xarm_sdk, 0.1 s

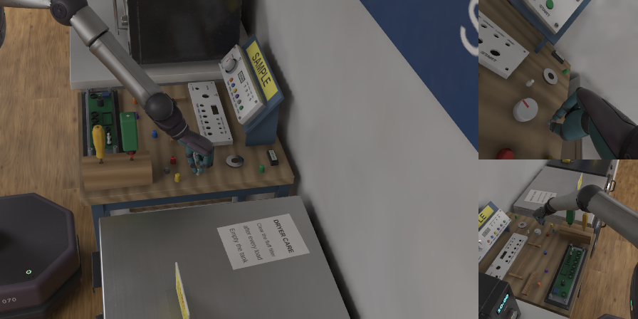R 654 -441 24, -4 -17 -99, 97 -23 0, 0, tips 15 33 125, 17 51 126, 6 44 71, -10 41 63, -22 40 57. Base. Camera 345 -1742 1209, 24 72 -65, 96 -27 5
arm.set_servo_cartesian([653.9, -440.7, 24.2, 179.9, 9.9, 76.4])
arm.set_gripper_position(0)
arm.move_thumb(14.7, 33.4, 125.1)
arm.move_index(16.8, 51.4, 125.5)
arm.move_middle(6.4, 43.9, 70.9)
arm.move_ring(-9.7, 41.1, 63.1)
arm.move_little(-21.7, 39.8, 57.4)
base.move(0.0, 0.0, 0.0)

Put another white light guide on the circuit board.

arm.set_servo_cartesian([642.9, -431.7, 50.8, 180.0, 9.9, 76.9])
arm.set_gripper_position(1)
arm.move_thumb(15.9, 39.1, 123.0)
arm.move_index(17.1, 50.3, 124.5)
arm.move_middle(6.4, 43.9, 70.8)
arm.move_ring(-9.8, 41.0, 63.7)
arm.move_little(-21.4, 39.9, 57.3)
